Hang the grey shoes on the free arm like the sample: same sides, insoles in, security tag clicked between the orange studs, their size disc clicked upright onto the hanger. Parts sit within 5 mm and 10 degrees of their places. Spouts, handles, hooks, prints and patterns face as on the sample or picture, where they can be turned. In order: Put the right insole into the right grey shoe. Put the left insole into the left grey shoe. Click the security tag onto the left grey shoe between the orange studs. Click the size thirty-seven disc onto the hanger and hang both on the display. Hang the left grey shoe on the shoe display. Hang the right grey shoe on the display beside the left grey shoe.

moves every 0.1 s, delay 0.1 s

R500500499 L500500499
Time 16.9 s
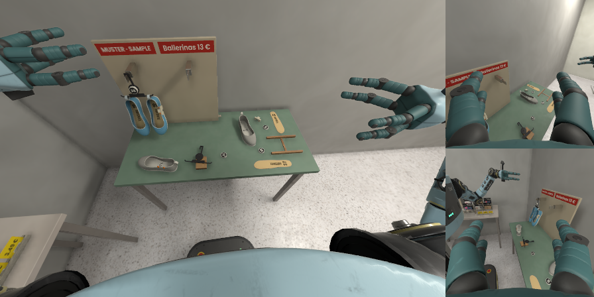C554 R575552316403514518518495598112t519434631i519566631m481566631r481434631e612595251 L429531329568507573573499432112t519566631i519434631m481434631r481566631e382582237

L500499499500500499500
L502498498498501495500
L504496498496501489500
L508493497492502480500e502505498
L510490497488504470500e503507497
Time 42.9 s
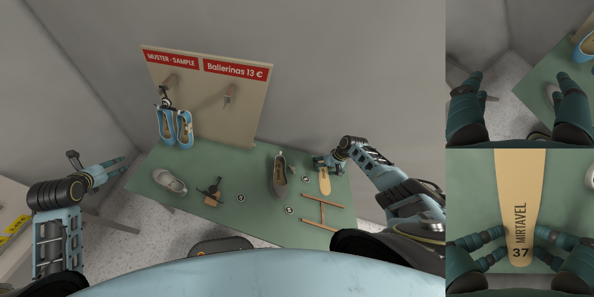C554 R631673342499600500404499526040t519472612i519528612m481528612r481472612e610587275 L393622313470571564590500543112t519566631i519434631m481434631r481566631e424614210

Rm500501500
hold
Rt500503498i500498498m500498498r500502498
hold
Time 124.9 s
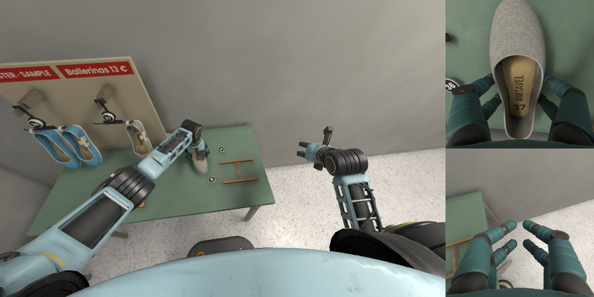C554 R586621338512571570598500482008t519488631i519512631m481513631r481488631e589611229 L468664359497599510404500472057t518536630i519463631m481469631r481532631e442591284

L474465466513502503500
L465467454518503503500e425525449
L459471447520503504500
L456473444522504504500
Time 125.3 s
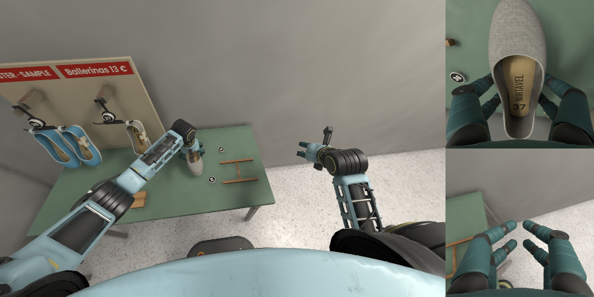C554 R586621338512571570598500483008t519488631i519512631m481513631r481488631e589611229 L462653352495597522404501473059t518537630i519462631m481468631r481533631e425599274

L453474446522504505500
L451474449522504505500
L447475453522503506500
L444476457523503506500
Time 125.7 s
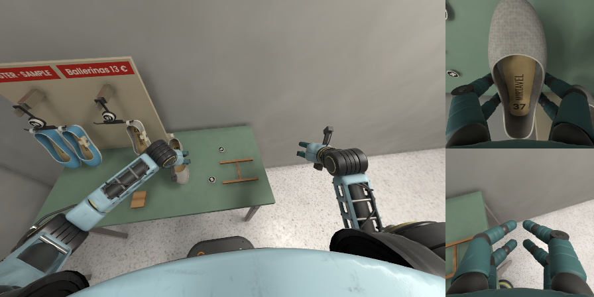C554 R586621338512571570598500483008t519488631i519512631m481513631r481488631e589611229 L447645336491589545403502477061t518538630i519461631m481467631r481533631e402600254

L440477465523503506500
L437479473523504506500
L434481483522504506500
L433484492521504506500
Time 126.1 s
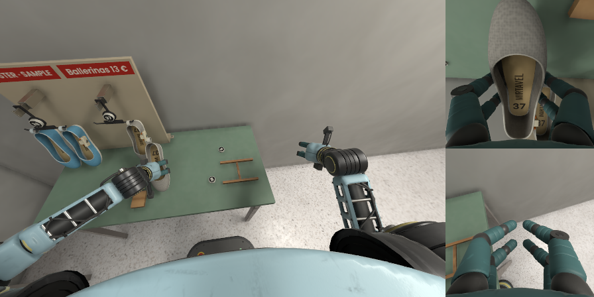C554 R586621338512571570598500483008t519488631i519512631m481513631r481488631e589611230 L429638325487574566402501480062t518538630i519460631m481467631r481533631e385586233

L433486502519503506500
L433489511518503506500
L434491519518502506500
L435492525517502506500
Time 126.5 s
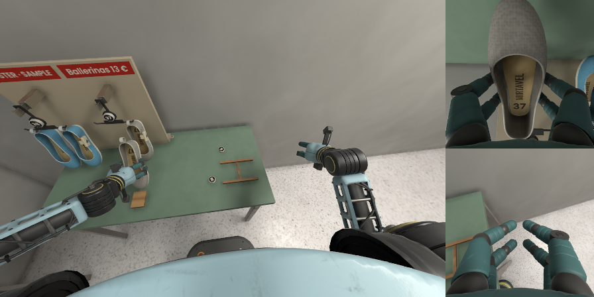C554 R586621339512570570598500482008t519488631i519512631m481513631r481488631e589611230 L408633325486557581401499483062t518538630i519460631m481467631r481533631e376566225

L437493530517502506500
L439494534516501505500
L445496534514500505500
L451496532512500504500
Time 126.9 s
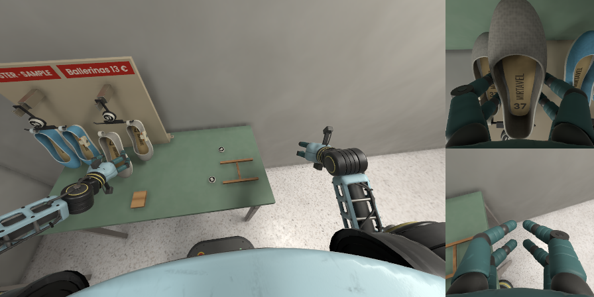C554 R586621338512571570598500482008t519488631i519512631m481513631r481488631e589611230 L388631334486540590401496486062t518538630i519460631m481467631r481533631e376565225

L462497525509499503500
L473498518507499502500e508524505
L484498510
hold
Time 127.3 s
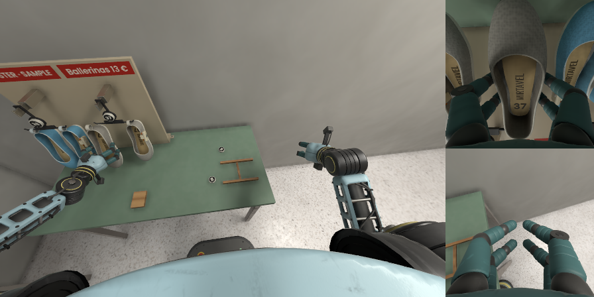C554 R586621338512571570598500482008t519488631i519512631m481513631r481488631e589611230 L374630343485530594401494486062t518538630i519460631m481467631r481533631e379575225

hold
hold
hold
hold
hold
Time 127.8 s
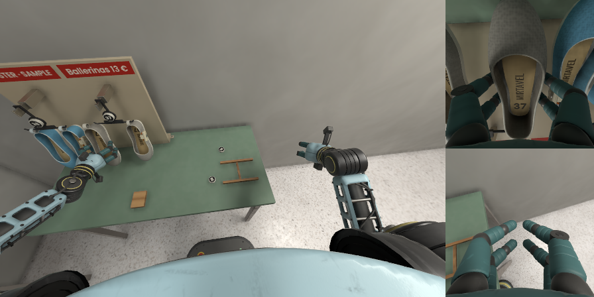C554 R586621338512571570598500482008t519488631i519512631m481513631r481488631e589611230 L372629345484528595401494485062t518538630i519460631m481467631r481533631e380576226

L502498499
hold
L502498500
hold
hold
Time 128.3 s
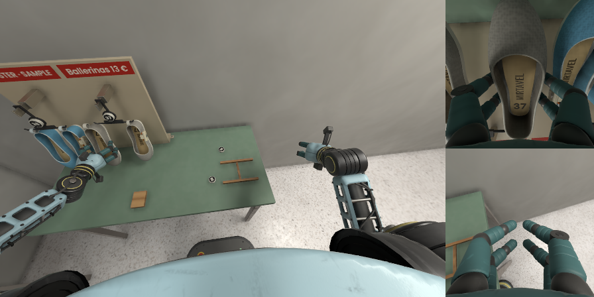C554 R586621338512571570598500482008t519488631i519512631m481513631r481488631e589611230 L373629345484528595401494485062t518538630i519460631m481467631r481533631e379576226

hold
L501500505501501500500
L502501511500502499500
L503502515
L506503516500502498500
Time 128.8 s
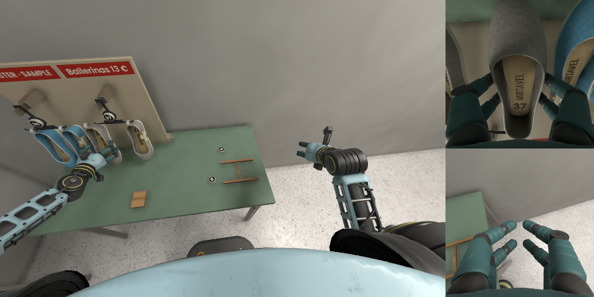C554 R586621338512571570598500482008t519488631i519512631m481513631r481488631e589611230 L373630346485527595401494486062t518538630i519460631m481467631r481533631e380578227

L511503512
L516503507
L519503503
L519503502
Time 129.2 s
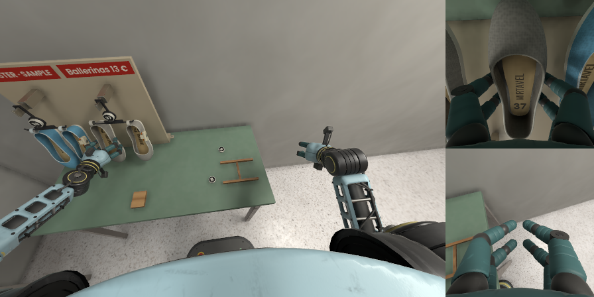C554 R586621338512571570598500482008t519488631i519512631m481513631r481488631e589611230 L375631350487528595401496488062t518538630i519460631m481467631r481533631e382581229

L517504501
L514505501500500499500
L511505501501500498500
L509505500
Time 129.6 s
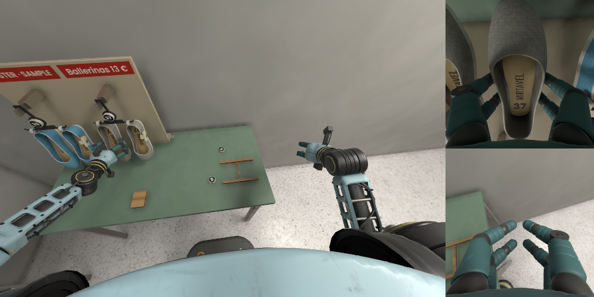C554 R586621338512571570598500482008t519488631i519512631m481513631r481488631e589611230 L380632351487528595401496487062t518538630i519460631m481467631r481533631e383583231

hold
L503501499500500499500
hold
hold
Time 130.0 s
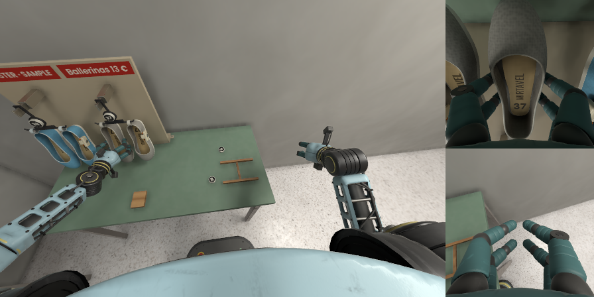C554 R586621338512571570598500482008t519488631i519512631m481513631r481488631e589611230 L382634352487527595401498487062t518538630i519460631m481467631r481533631e383585231

hold
hold
hold
hold
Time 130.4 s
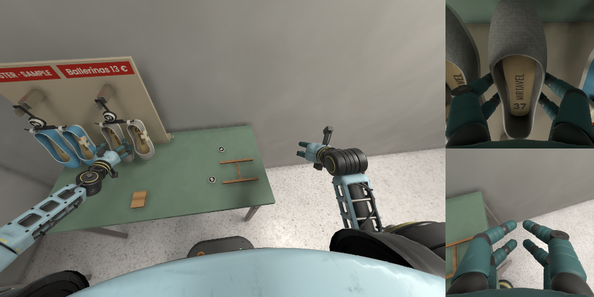C554 R586621338512571570598500482008t519488631i519512631m481513631r481488631e589611230 L382634352487528595401498487062t518538630i519460631m481467631r481533631e383584231

hold
hold
hold
L501500499t500485498i500525496m500523494r500478495
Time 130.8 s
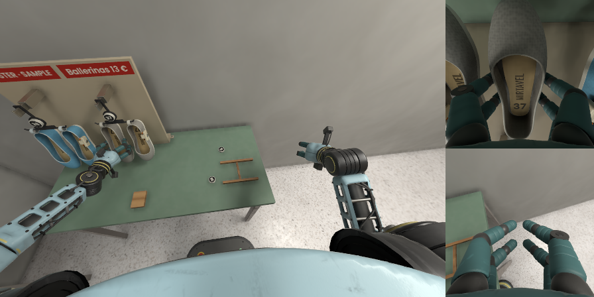C554 R586621338512571570598500482008t519488631i519512631m481513631r481488631e589611230 L382634352487528595401498487062t518538630i519460631m481467631r481533631e383584231

Lt500499500i500502500m500502500r500498500
Lt500502500i500498500m500498500r500502500
Lt500504500i500497500m500497500r500504500
Lt500507500i500494500m500490500r500510500
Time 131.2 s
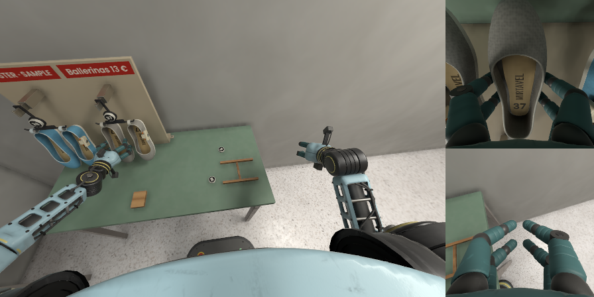C554 R586621338512571570598500482008t519488631i519512631m481513631r481488631e589611230 L383634352487528595401498487067t518540630i519457631m481464631r481535631e383585231

Li500494500m500489500r500511500
Lt500502501i500497500m500493500r500507500
Li500502500
L501498497
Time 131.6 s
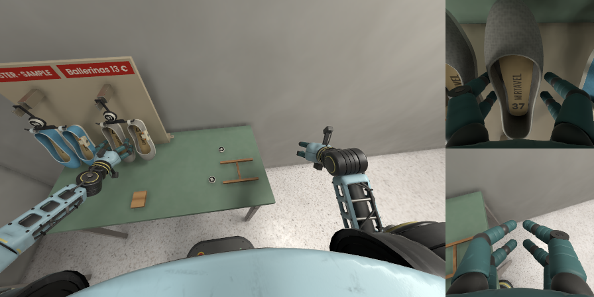C554 R586621338512571570598500482008t519488631i519512631m481513631r481488631e589611230 L383634352487528595401498487077t518546631i519453631m481455631r481545631e383585231

L504496491
L506494481
L507491470
L506489461
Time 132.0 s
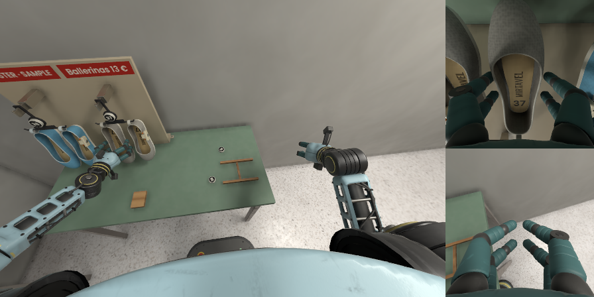C554 R586621338512571570598500482008t519488631i519512631m481513631r481488631e589611230 L384633348487528595401498487074t518545631i519455631m481455631r481545631e383583229

L507489454
L508490452
L508493453
L508496458
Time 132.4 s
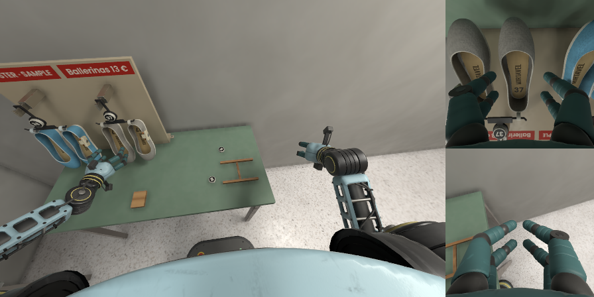C554 R586621338512570570598500482008t519488631i519512631m481513631r481488631e589611230 L385630335487528595401498487074t518545631i519455631m481455631r481545631e378571223

L506498467
L505499477
hold
hold
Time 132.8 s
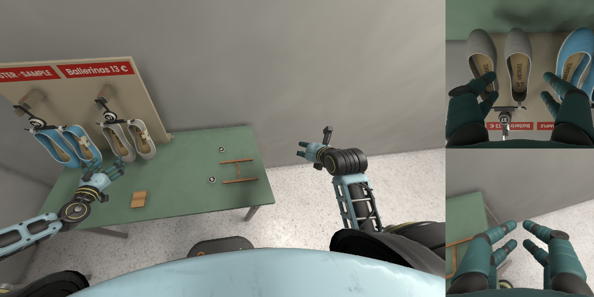C554 R586621339512571570598500482008t519488631i519512631m481513631r481488631e589611230 L387630325487528595401498487074t518545631i519455631m481455631r481545631e375559223

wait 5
L500500499
hold
L500500498
L500500498
hold
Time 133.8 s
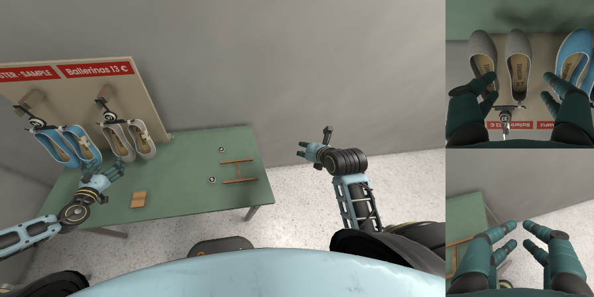C554 R586621338512571570598500482008t519488631i519512631m481513631r481488631e589611230 L387630324487528595401498487074t518545631i519455631m481455631r481545631e375558224

hold
Rt500495500i500505500m500505500r500495500
Rt500483500i500517500m500516500r500483500
Rt500475500i500525500m500525500r500475500
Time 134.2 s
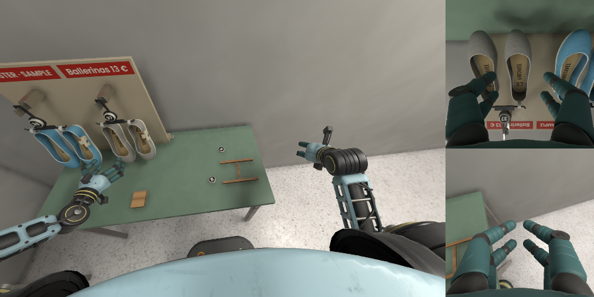C554 R586621338512571570598500482014t519485631i519515631m481515631r481486631e589611230 L387630324487528595401498487074t518545631i519455631m481455631r481545631e375558224

hold
hold
hold
Rm500502500
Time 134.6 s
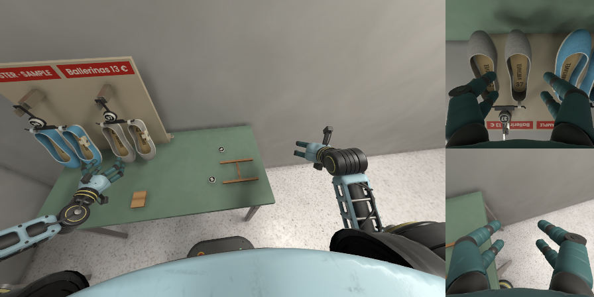C554 R586621338512571570598500482058t519463631i519537631m481537631r481464631e589611230 L387630324487528595401498487074t518545631i519455631m481455631r481545631e375558224

hold
hold
hold
hold
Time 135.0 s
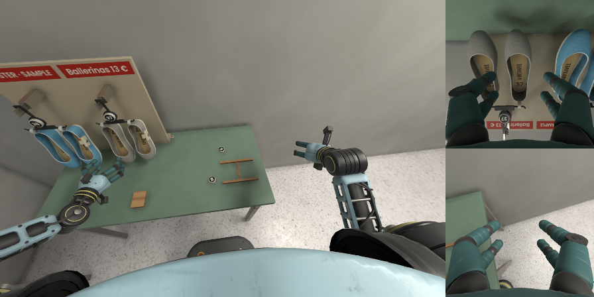C554 R586621339512571570598500482060t519462631i519538631m481538631r481462631e589611230 L387630324487528595401498487074t518545631i519455631m481455631r481545631e375558224

hold
hold
hold
hold
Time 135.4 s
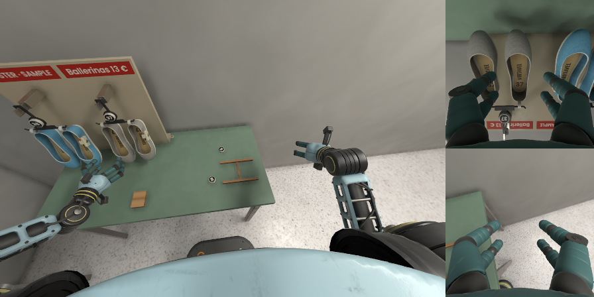C554 R586621338512571570598500482060t519462631i519538631m481538631r481462631e589611230 L387630324487528595401498487074t518545631i519455631m481455631r481545631e375558224

done
